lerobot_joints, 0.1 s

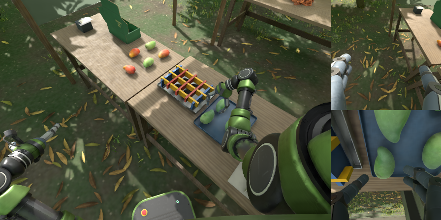R joints 37 27 72 47 -103 125, 521 -431 102, -25 34 -91, -81 -59 0, 66, tips 0 -42 145, 12 41 147, -12 41 146. L joints 41 -10 140 56 -91 69, 471 384 298, 77 28 -57, 34 -94 0, 126, tips 0 75 145, 12 -74 147, -12 -74 147. Torso joints 719. Base. Head -16 57. Camera 101 -20 862, 53 -15 -84, -27 -96 0
{"right_j1.pos": 36.8, "right_j2.pos": 26.7, "right_j3.pos": 71.6, "right_j4.pos": 46.7, "right_j5.pos": -102.6, "right_j6.pos": 125.1, "right_grip.pos": 53, "right_thumb_x.pos": 0.0, "right_thumb_y.pos": -42.3, "right_thumb_z.pos": 145.5, "right_index_x.pos": 11.5, "right_index_y.pos": 41.1, "right_index_z.pos": 146.5, "right_middle_x.pos": -11.5, "right_middle_y.pos": 41.1, "right_middle_z.pos": 146.5, "left_j1.pos": 41.0, "left_j2.pos": -10.4, "left_j3.pos": 140.5, "left_j4.pos": 55.6, "left_j5.pos": -90.7, "left_j6.pos": 69.4, "left_grip.pos": 100, "left_thumb_x.pos": 0.0, "left_thumb_y.pos": 75.2, "left_thumb_z.pos": 145.4, "left_index_x.pos": 11.5, "left_index_y.pos": -74.1, "left_index_z.pos": 146.5, "left_middle_x.pos": -11.5, "left_middle_y.pos": -74.1, "left_middle_z.pos": 146.5, "t1.pos": 719.4, "forward.pos": 0.0, "left.pos": 0.0, "turn_left.pos": 0.0, "pan.pos": -15.7, "tilt.pos": 56.8}

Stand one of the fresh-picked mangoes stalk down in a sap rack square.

{"right_j1.pos": 36.4, "right_j2.pos": 26.2, "right_j3.pos": 69.2, "right_j4.pos": 46.3, "right_j5.pos": -100.7, "right_j6.pos": 123.0, "right_grip.pos": 53, "right_thumb_x.pos": 0.0, "right_thumb_y.pos": -42.1, "right_thumb_z.pos": 145.5, "right_index_x.pos": 11.5, "right_index_y.pos": 41.4, "right_index_z.pos": 146.5, "right_middle_x.pos": -11.5, "right_middle_y.pos": 41.5, "right_middle_z.pos": 146.2, "left_j1.pos": 41.0, "left_j2.pos": -10.4, "left_j3.pos": 140.5, "left_j4.pos": 55.6, "left_j5.pos": -90.7, "left_j6.pos": 69.4, "left_grip.pos": 100, "left_thumb_x.pos": 0.0, "left_thumb_y.pos": 75.2, "left_thumb_z.pos": 145.4, "left_index_x.pos": 11.5, "left_index_y.pos": -74.1, "left_index_z.pos": 146.5, "left_middle_x.pos": -11.5, "left_middle_y.pos": -74.1, "left_middle_z.pos": 146.5, "t1.pos": 719.3, "forward.pos": 0.0, "left.pos": 0.1, "turn_left.pos": 0.0, "pan.pos": -15.6, "tilt.pos": 56.8}
